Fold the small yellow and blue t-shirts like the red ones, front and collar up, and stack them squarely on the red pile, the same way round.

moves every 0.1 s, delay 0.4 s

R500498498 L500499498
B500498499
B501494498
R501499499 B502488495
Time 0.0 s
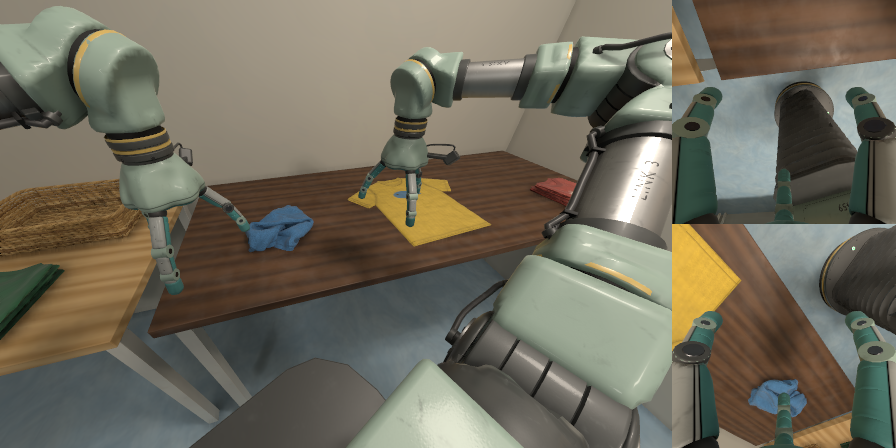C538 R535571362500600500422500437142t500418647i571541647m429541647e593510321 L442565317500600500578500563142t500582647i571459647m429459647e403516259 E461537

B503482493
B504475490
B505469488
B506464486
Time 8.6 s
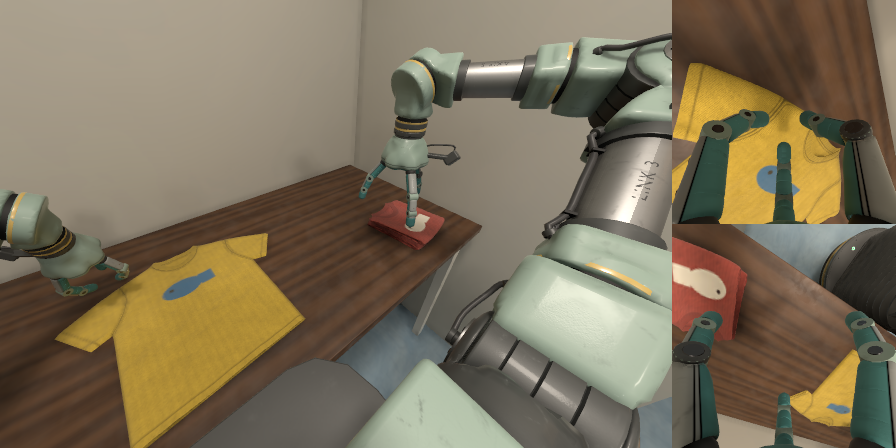C538 R536571362500600500422500437142t500418647i571541647m429541647e593510321 L363607335478593528441464573041t500529647i524486646m475486646e380554248 E461537

R512506510500502509500
R514510513499502511500
R515514515499503512500
R515518517499502513500e518535502
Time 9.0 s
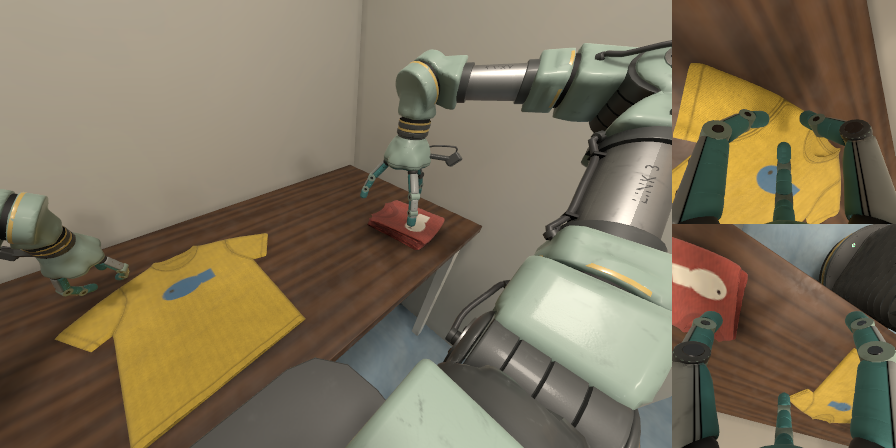C538 R538572364496600500421496438142t500418647i571541647m429541647e596513321 L363607335478593528441464573041t500529647i524486646m475486646e380554248 E461537

R513523518499502515500
R510528520499501516500
R504534521499500517500
R497539521499498517500e504558513
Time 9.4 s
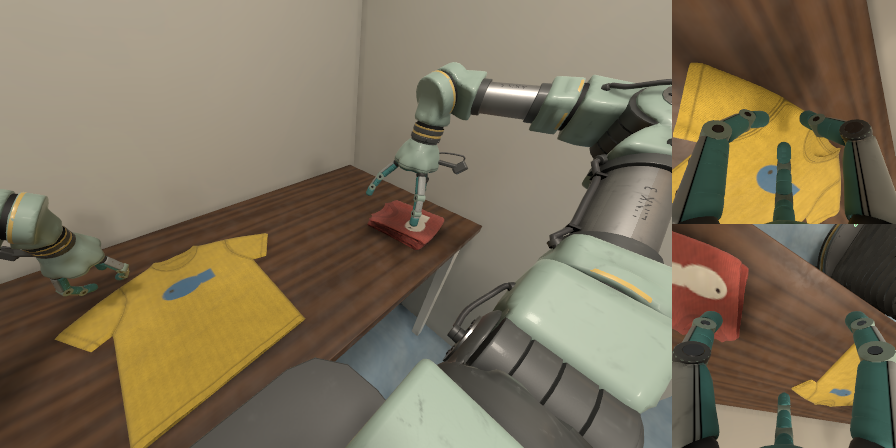C538 R542577370481598499421484441142t500418647i571541647m429541647e603524321 L363607335478593528441464573041t500529647i524486646m475486646e380554248 E461537

R487543520499496517500e498564517
R476546519499495517500e489566520
R463547519499493517500e480566524
R450547517500490517500e469563528
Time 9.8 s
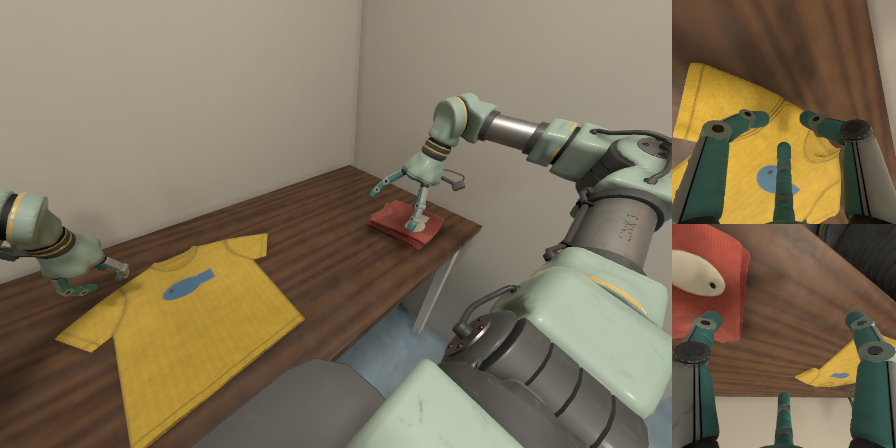C538 R543588378462592497426468441142t500418647i571541647m429541647e608541323 L363607335478593528441464573041t500529647i524486646m475486646e379554248 E461537

R436543515502487516500e458560531
R423542511502485514500e447553534
R410543508501482513500e435548537
R400531508503480513500e426537537
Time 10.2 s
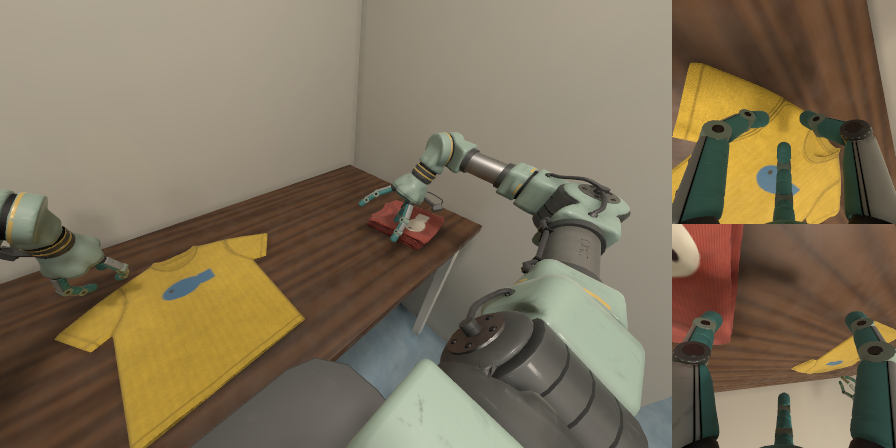C538 R532603385444582492439453436142t500418647i571541647m429541647e603563330 L363607335478593528441464573041t500529647i524486646m475486646e379554248 E461537

R396518500507478509500e421523534
R389517493507476508500e413516532 Le501504502
R388514488508474505500e408507528
R393512483510474501500e409498522
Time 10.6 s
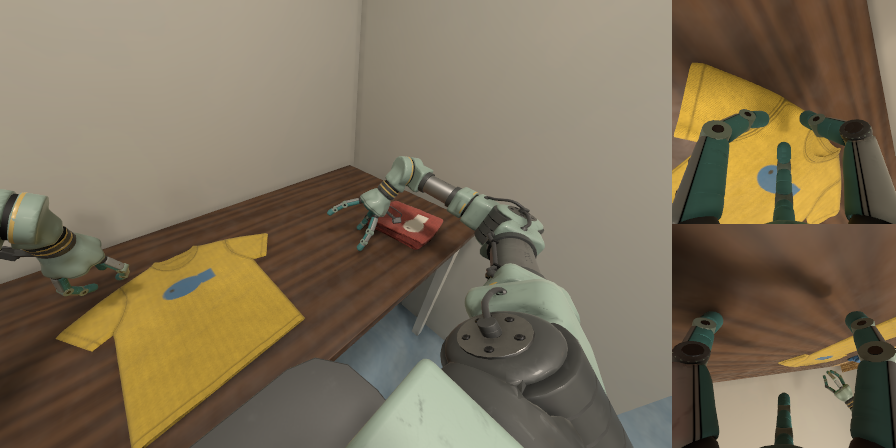C538 R504613390435575486459451423142t500418646i571541647m429541647e584577342 L363607336478593528442464573041t500529647i524486646m475486646e380554249 E461537

R402511479514473497500t500504502e410491516
R414510476517473493500t500505503e413484510
R425508477521473490500t500506503e419479503
R434506481526474489500t500501500i496493503e424477498
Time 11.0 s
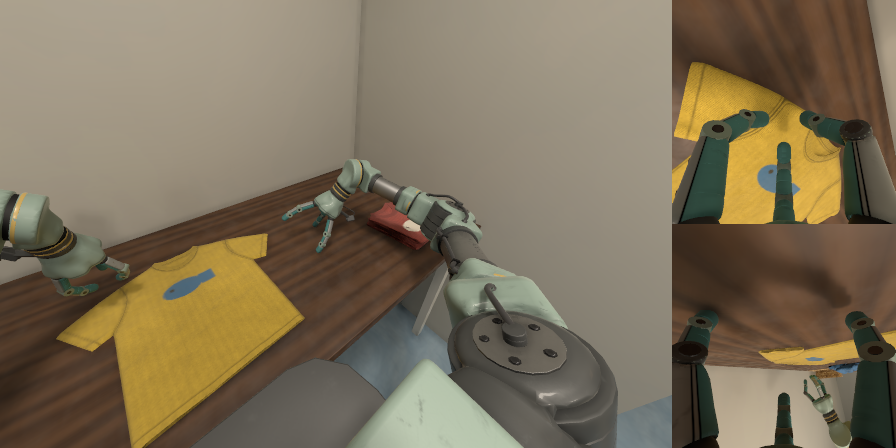C538 R468616389437575481485463408142t500414645i571541647m429541647e556578352 L363607336478593528441464573041t500529647i524486646m475486646e380555249 E461537

R441503486529476489500i490489507e432477493
R447499491530477490500i484485510e440477489
R454494494529479492500i482483511e448477488
R461489497528481493500t500499500i482482510
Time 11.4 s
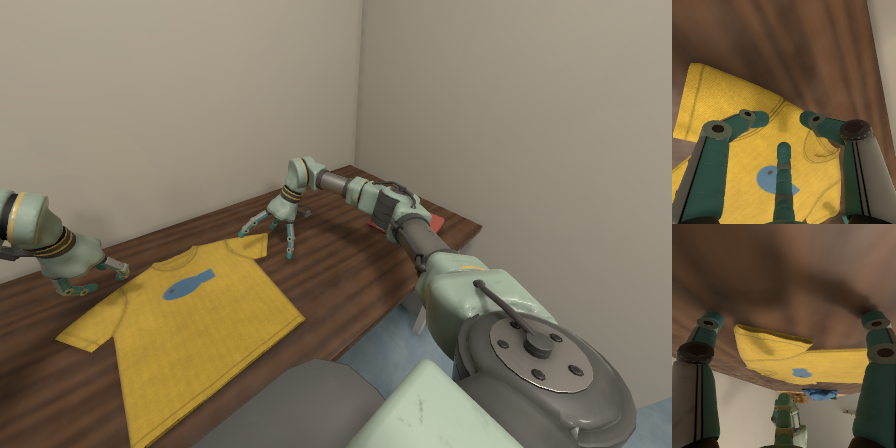C538 R441618381454587481513485402142t500420648i582553638m429541647e528570354 L363607335478593529441464573041t500529647i524486646m475486646e380555248 E461537

R468484499526483493500i487485507
R474479500523486493500i500499500
R479478500520488494500i506506497
R483481500517491495500i507507497
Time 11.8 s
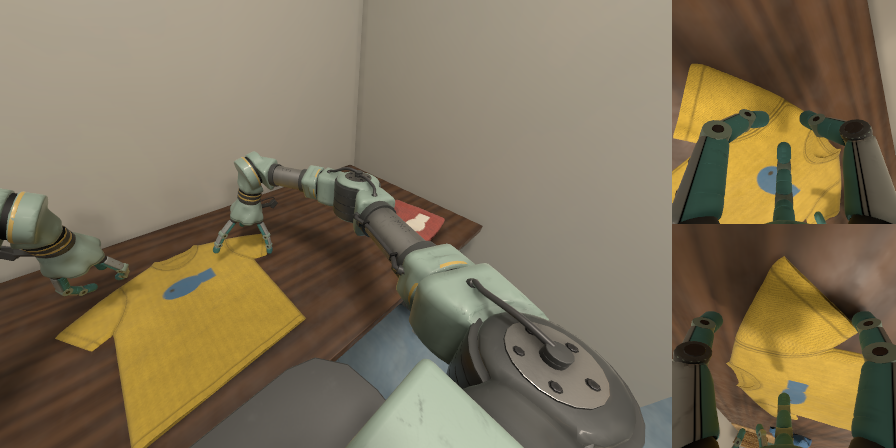C538 R425617379470595501539513409142t500418647i567539648m429541647e508560350 L364607335478593528441464573041t500529647i524486646m475486646e380554248 E461537

R487484501513493496500i505505498
R490488500509495497500
R495492500506497498500
hold
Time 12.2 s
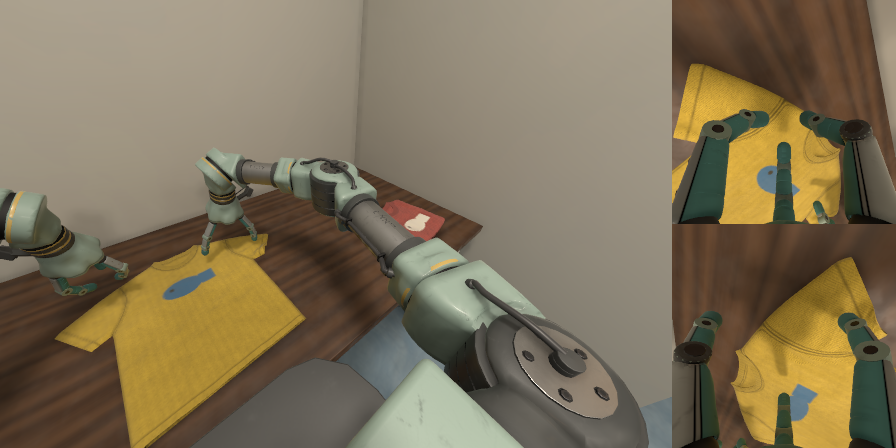C538 R417610380476595521554531422142t500418647i568539648m429541647e499553346 L364606335478593529441464573041t500529647i524486646m475486646e380554247 E461537

R501497499
hold
hold
hold
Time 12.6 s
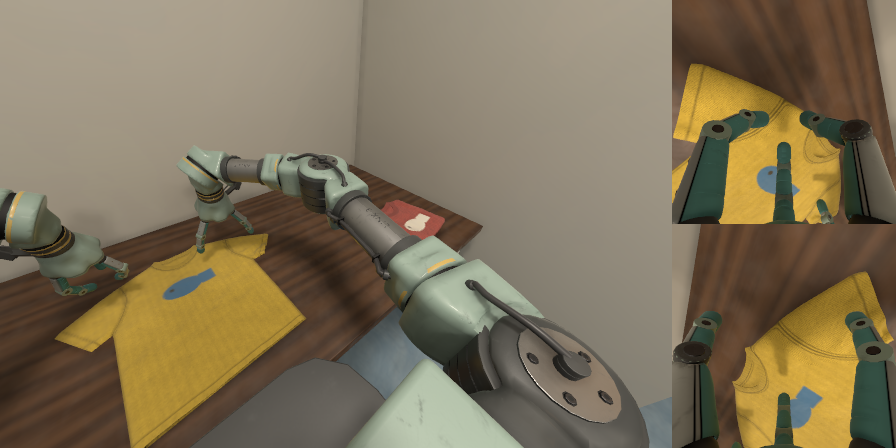C538 R414607381477593528558536427142t500418647i571541647m429541647e496551344 L364606335478593529441464573041t500529647i524486646m475486646e380554247 E461537

hold
hold
R502498498
R503498498
hold
R502498499
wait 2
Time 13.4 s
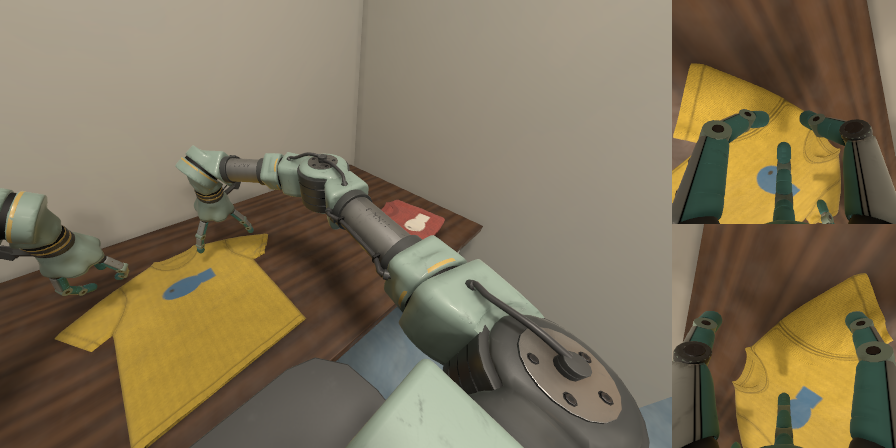C538 R414607380477593528558536427142t500418647i571541647m429541647e496550344 L364606335478593529441464573041t500529647i524486646m475486646e380554247 E461537

E508501
E532502
E566504
E597506
E615508
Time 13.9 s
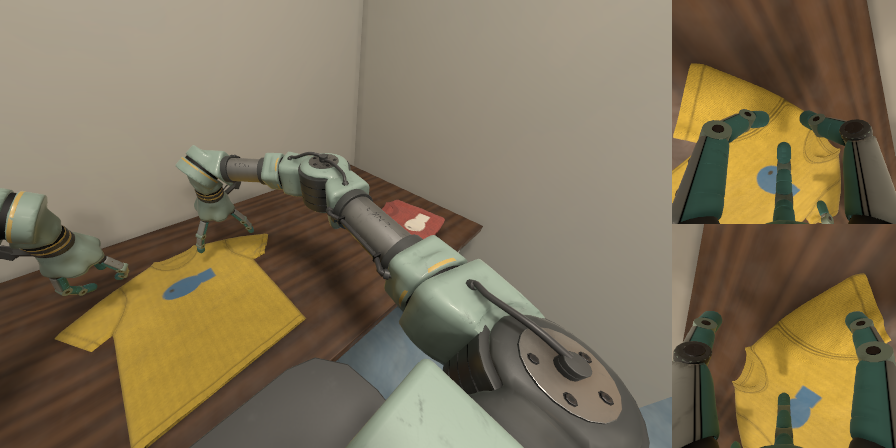C538 R415607381478593528558536427142t500418647i571541647m429541647e497550344 L364606336478593529442464573041t500529647i524486646m475486646e380554248 E461537

E614508
E593506
E559504
hold
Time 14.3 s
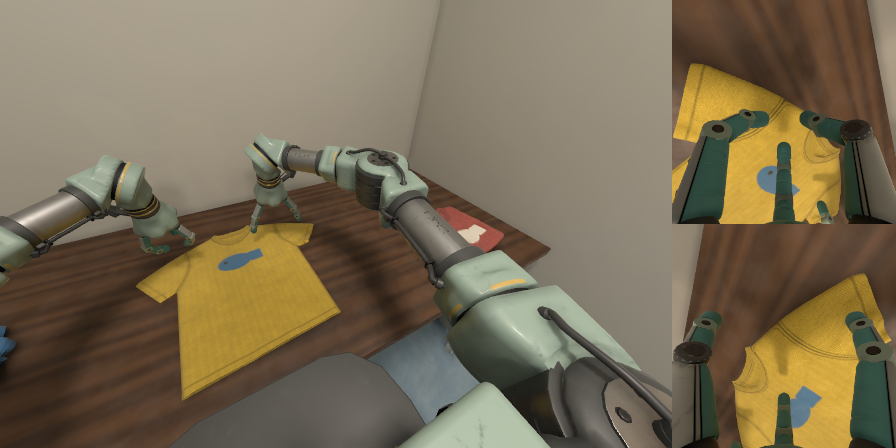C539 R472606400488593534530536412142t500418647i571541647m429541647e536550338 L409606375489593534470464588041t500529647i524486646m475486646e394554287 E481539

hold
hold
hold
hold
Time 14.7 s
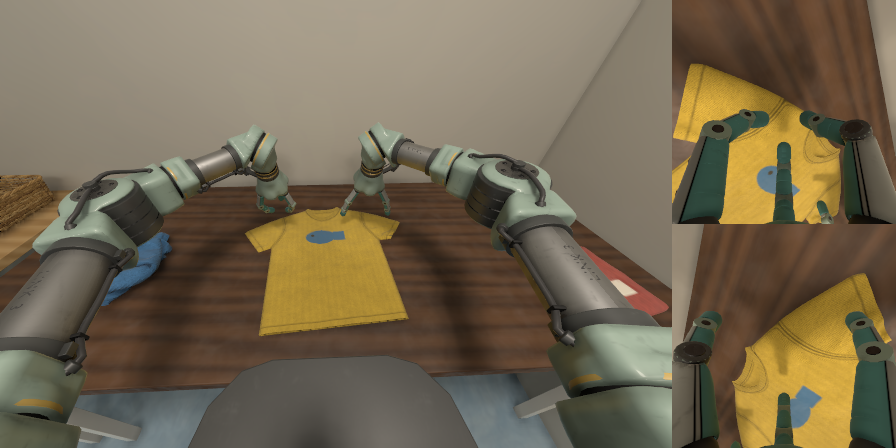C540 R526606401499593536501536407142t500418647i571541647m429541647e569549322 L458605396500593536498464593041t500529647i524486646m475486646e418553317 E499540

hold
Rt500505500i497498500m503498500 L500499499
R500500499t500512500i490494500m510494500 L500500499
R500501500t500511500m510494500 L500501500
R501503501t500509499i492495499m509495499 L500502500
R501503502t500506499i492495499m509495499 L500503501
R501503502t500505500i491495500m510494500 L500503501
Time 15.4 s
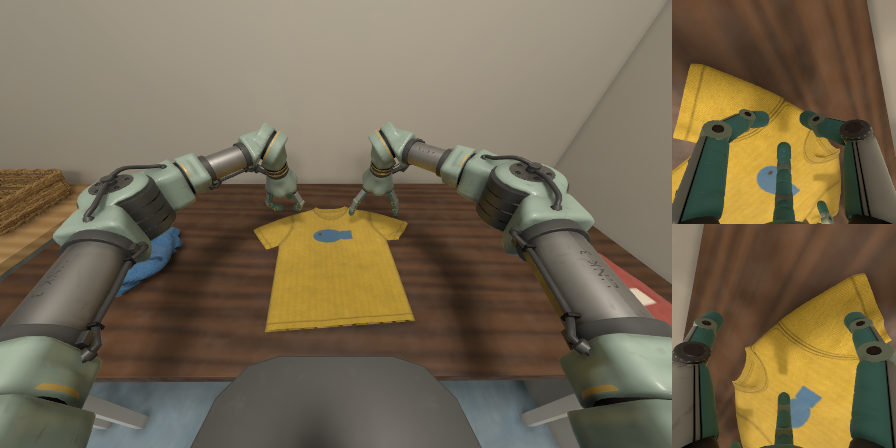C541 R530606400500593536499536407137t500424647i566538648m434538647e571549321 L462606397501593536500464593041t500529647i524486646m475486646e420553319 E500540

R500503502t500506500i490494500m511494500 L500503501
R500503502t500507500i490494500m511494500 L500503501
R500504501t500508500i490494500m510494500 L500504501
R501504501t500508500i490494500m511494500 L500504501
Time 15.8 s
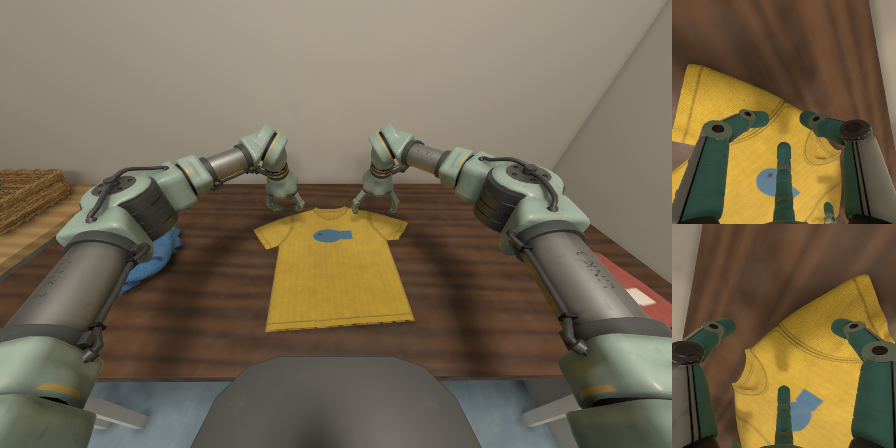C541 R530607401500593536499536407111t500434646i555532647m446531646e570550321 L462607398501593536500464593041t500529647i524486646m475486646e420554319 E500540

R502504502t500508500i490494500m510494500 L500504501
R501503502t500508500i490494500m510494500 L500503501
R501503502t500509500i489494500m510494500 L500503501
R500503502t500511500i489494500m510494500 L500503501
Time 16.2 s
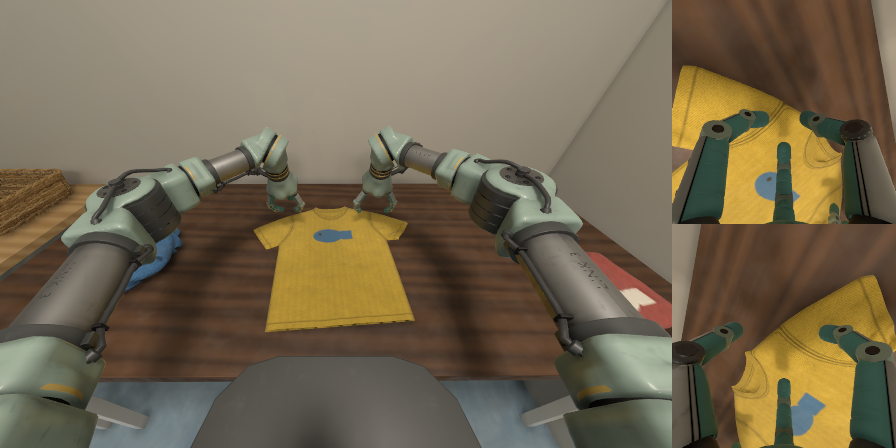C541 R530609403500593536499536407086t500444647i543525647m459524647e568551321 L462609399501593536500464593041t500529647i524486646m475486646e421555319 E500540

R500503502t500512500i495497500m504498500 L500504501
R500503502t500512500i495497500m504498500 L500504501
R501504501t500512500 L500503501
R501504501t500503499i493496498m507496498 L500503501
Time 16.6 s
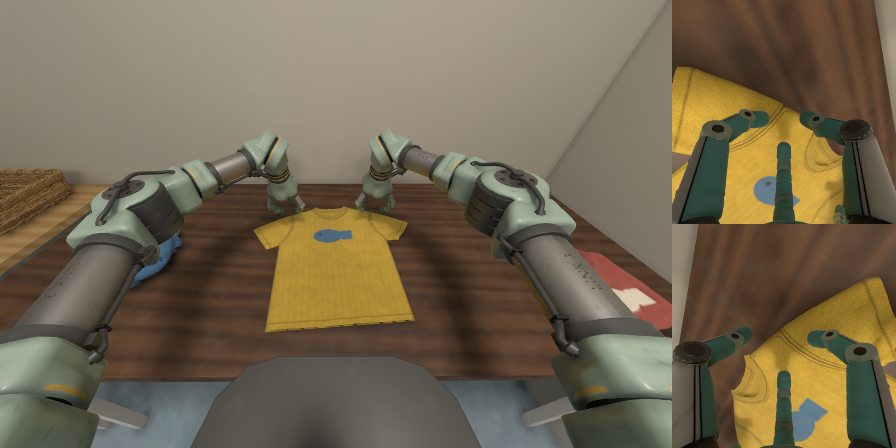C541 R531611404500593536499536407060t500455647i530517647m471517647e567553321 L462610400501593536500464593041t500529647i524486646m475486646e422556319 E500540

R501504501t500512496i481489492m518489492 L500503501
R501503502t500503499i497498499m503498499 L500504500
R501503502t500511497i491495496m508495496 L500504500
R501503501500500500500t500497502i510506504m490506504 L500504500
